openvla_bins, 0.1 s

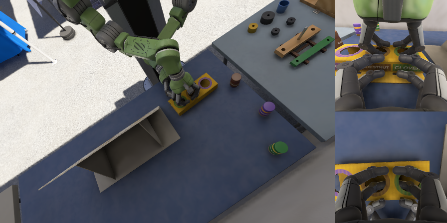R 96 -55 689, 38 55 74, -81 59 -2, 6, tips 18 -11 128, 18 11 128, -18 18 133, -18 -16 133. L 71 -86 709, 60 77 -23, -79 61 -4, 26, tips 19 21 130, 18 -21 130, -18 -21 130, -18 20 130. Base. Camera 655, -23 -36 -90

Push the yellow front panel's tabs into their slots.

128 128 128 128 128 128 21 128 128 128 128 128 128 128 128 128 128 128 128 128 127 128 136 122 128 53 128 128 128 128 128 128 128 128 128 128 128 128 128 128 128
